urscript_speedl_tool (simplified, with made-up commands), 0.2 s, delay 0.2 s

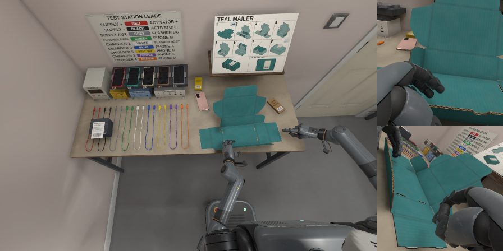R 601 1043 397, -31 93 20, -81 -37 45, 0, tips 35 77 94, 30 110 120, 6 40 65, -13 38 60. L 255 1070 318, 60 72 35, 43 7 -90, 62, tips 17 -15 126, 28 -91 125, 6 -96 124, -18 -104 120. Base. Camera 1940, -3 91 41, 100 3 0

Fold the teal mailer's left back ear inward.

right: speedl(in_tool([0.043, 0.057, -0.019, 0.05, 0.02, -0.04]), a=5)
right: rq_move(255)
right: set_thumb([0.000, 0.000, 0.000])
right: set_index([0.000, 0.000, 0.000])
right: set_middle([0.000, 0.000, 0.000])
right: set_ring([0.000, 0.000, 0.000])
left: speedl(in_tool([0.006, -0.008, -0.038, 0.00, 0.00, 0.00]), a=5)
left: rq_move(0)
left: set_thumb([-0.001, 0.008, 0.000])
left: set_index([0.000, 0.000, 0.000])
left: set_middle([0.000, 0.000, 0.000])
left: set_ring([0.000, 0.000, 0.000])
set_base([0.000, 0.000, 0.00])
